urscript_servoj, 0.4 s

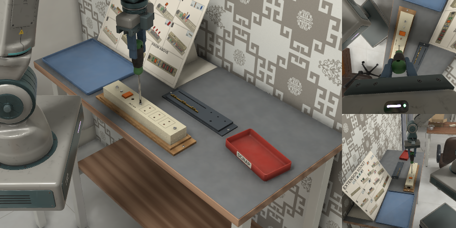R joints -10 10 39 123 -9 50 -96, 325 268 226, 0 -1 -100, 49 87 -1, 31. Torso joints 581. Base. Camera 434 -976 951, -1 80 -60, 100 1 -1
servoj([-0.1703, 0.1771, 0.6823, 2.1513, -0.1576, 0.8652, -1.6793])
rq_move(184)
set_torso([0.581])
set_base([0.000, 0.000, 0.0000])

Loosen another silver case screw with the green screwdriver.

servoj([-0.0966, 0.1964, 0.7624, 2.1564, -0.1852, 0.8555, -2.2043])
rq_move(205)
set_base([0.000, 0.000, 0.0002])
